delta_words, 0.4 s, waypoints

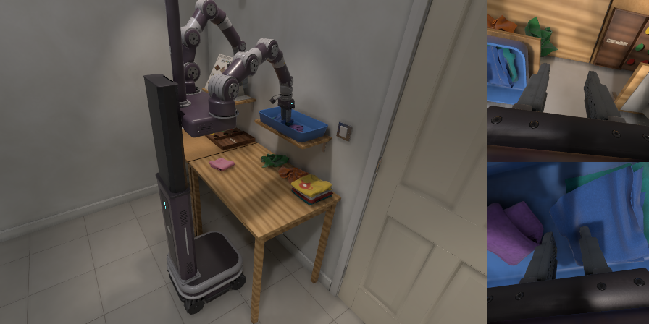R 266 580 1519, 10 99 6, -54 1 84, 33. L 5 422 1664, 11 99 6, -55 1 84, 47. Base. Camera 951, 1 50 86, 100 -2 0

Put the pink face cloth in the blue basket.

R left 7 down 25 near 6 tipnear 1 tipleft 1 L right 0 tipaway 0 B500500500
